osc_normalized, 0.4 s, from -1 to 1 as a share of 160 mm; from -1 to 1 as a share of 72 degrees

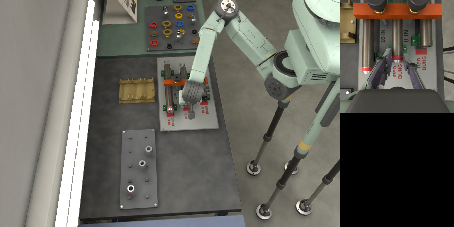R 592 -50 51, 0 -50 -87, -100 1 0, 28. Base. Camera 717 839 1165, -3 -60 -80, -100 6 -1

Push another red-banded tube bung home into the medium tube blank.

[-0.001, -0.009, -0.001, 0.004, 0.000, -0.001, 0.27, 0.000, 0.000, 0.000]
